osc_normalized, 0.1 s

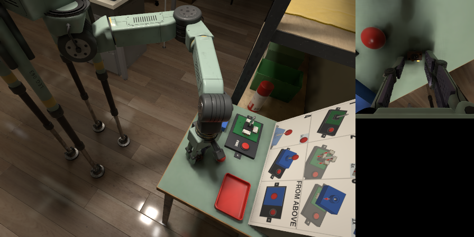R 714 -36 20, 0 0 -100, -53 -85 0, 42. Base. Camera 757 -349 617, -23 55 -80, 87 49 8

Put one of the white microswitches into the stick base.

[-0.002, 0.026, 0.060, 0.000, -0.001, -0.042, 0.30, 0.000, 0.000, 0.000]
